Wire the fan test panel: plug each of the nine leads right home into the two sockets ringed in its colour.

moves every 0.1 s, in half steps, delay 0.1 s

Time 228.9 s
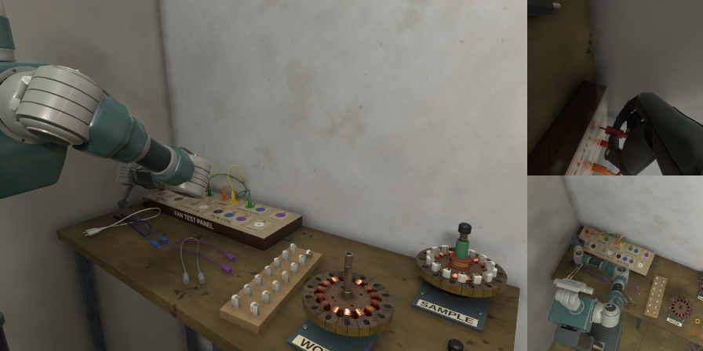C515 R400587546558551563428496569001t517534606i518556608m506544563r490543557l478542552e451548445

Rt500507497i501493497
Rt501508496i502492496
Rt502511494i502489494m500500501
R500506496t503518489i504483488r500499501e504494502
R503510494t504524484i505477483r500499500e504496500
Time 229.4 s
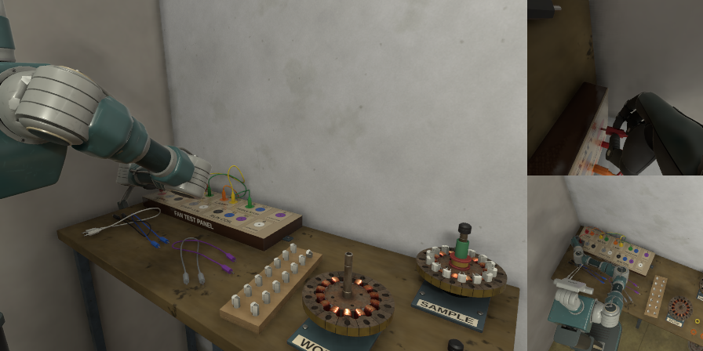C515 R400587546558552563428496569001t516534606i518556608m506545563r490543556l478542551e451548445

R503514494e502504496
R503520494t505524483i506476482r500501499
R503520492498500500500m500500499
R505524492t505524484
R505528492
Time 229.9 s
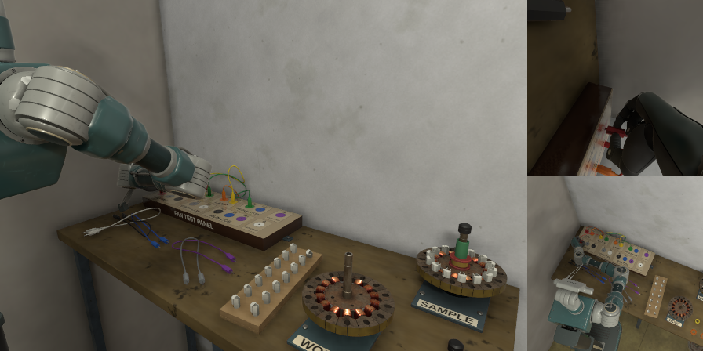C515 R400589545558551564428496569000t516536606i518557608m506545563r490543556l478542551e451548444

R503526492
R503524492
hold
R503516494
R500510496
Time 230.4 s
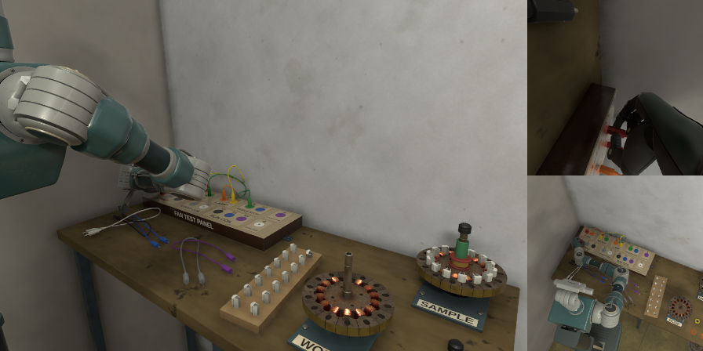C515 R401590545557552564428495569000t515536606i518557609m506545562r490543556l478542551e451549444

R500504496
R500498498
hold
hold
R498502496
hold
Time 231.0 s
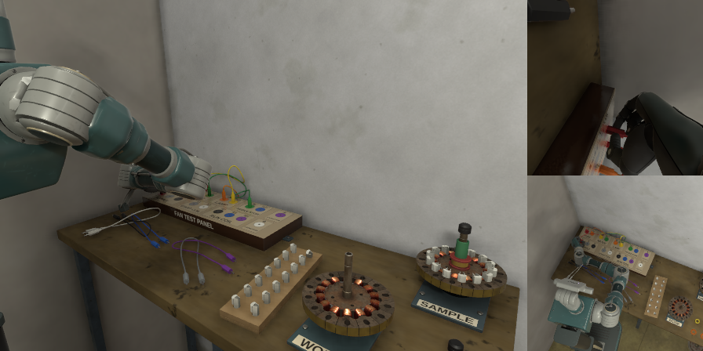C515 R401590545558552563428496569000t516536606i518557609m506545562r490543556l478542551e451549444

hold
Rt502513493i503486492
Rt500499500i500499500
Ri500501500
Rt500498500i500502500
Rt500498499i500502499
Rt500497500
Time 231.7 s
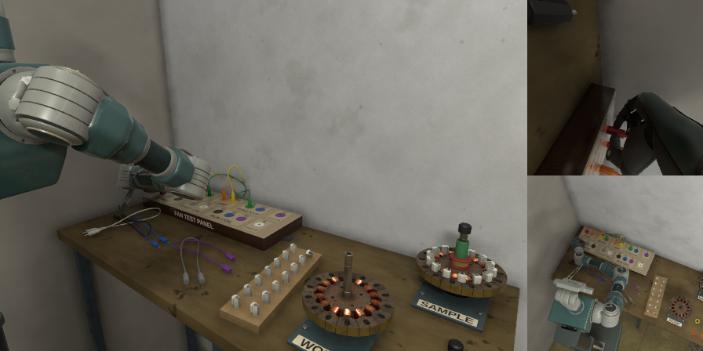C515 R400590545558552563428497569004t516534606i518560609m506545562r490543556l478542551e451549444

Rt501494500i499507499m500499504r500498503l501498502
Rt501496501i499507499m500498507r500499503l500499503
Ri499505499m500499508r500498506l501498505
Ri500501500m500500507
Rt501500500i500499500m500500505l500500502
